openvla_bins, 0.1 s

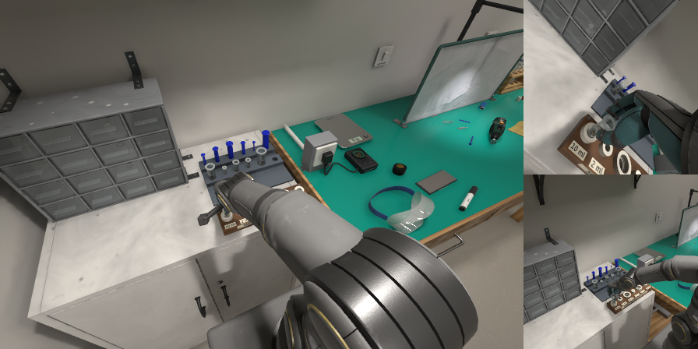R -99 84 658, -1 64 77, -39 -71 59, 17, tips 13 23 104, 20 53 106, 6 53 105. Base. Head -24 46. Camera 603, 0 -70 -72

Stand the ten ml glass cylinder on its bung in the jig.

128 128 128 128 128 128 87 128 124 128 128 132 128 128 132 128 128 128 128 128 128
